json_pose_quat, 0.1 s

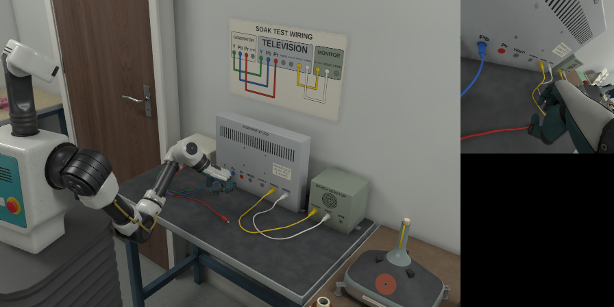R 525 -325 855, -4 -13 -99, 54 -84 9, 10, tips 18 29 106, 17 65 108, 6 44 74, -10 40 66, -22 39 60. Base. Camera -699 -936 1703, 81 38 -44, 43 -90 0
{"arm": {"position": [0.525, -0.325, 0.855], "rotation": [0.058, 0.957, 0.280, -0.039], "gripper": 0.010, "thumb": [0.018, 0.029, 0.106], "index": [0.017, 0.065, 0.108], "middle": [0.006, 0.044, 0.074], "ring": [-0.010, 0.040, 0.066], "little": [-0.022, 0.039, 0.060]}, "base": [0.000, 0.000, 0.000]}

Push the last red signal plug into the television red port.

{"arm": {"position": [0.515, -0.331, 0.846], "rotation": [0.088, 0.932, 0.342, -0.085], "thumb": [0.017, 0.029, 0.106], "middle": [0.006, 0.044, 0.073]}}
